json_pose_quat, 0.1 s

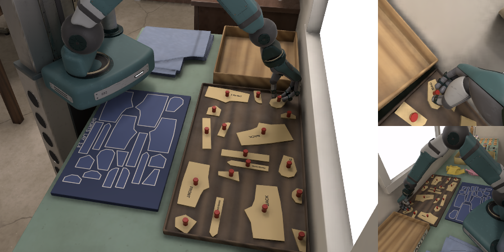R 497 377 32, -11 -9 -99, 77 63 -14, 16, tips 15 31 124, 24 62 125, 6 62 125. Base. Camera 904 -491 738, -50 55 -67, 74 67 0
{"arm": {"position": [0.497, 0.377, 0.032], "rotation": [0.030, -0.427, -0.901, 0.064], "gripper": 0.016, "thumb": [0.015, 0.031, 0.124], "index": [0.024, 0.062, 0.125], "middle": [0.006, 0.062, 0.125]}, "base": [0.000, 0.000, 0.000]}

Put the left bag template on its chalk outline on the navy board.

{"arm": {"position": [0.497, 0.377, 0.026], "rotation": [0.030, -0.427, -0.902, 0.063], "thumb": [0.015, 0.032, 0.124], "index": [0.024, 0.062, 0.126]}}
